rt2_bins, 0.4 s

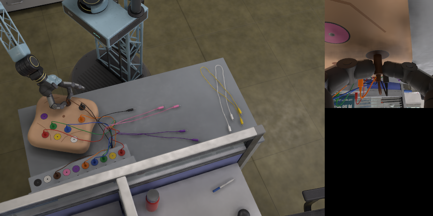R 504 270 98, -20 59 -78, -97 -22 9, 9, tips 0 -18 157, 30 100 174, 0 14 160, -30 98 175. Base. Camera 952 1187 1811, -39 -28 -88, -67 74 6

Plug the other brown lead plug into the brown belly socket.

0 128 125 134 128 128 128 230 128 125 128 128 140 120 128 131 129 128 141 120 128 128 128
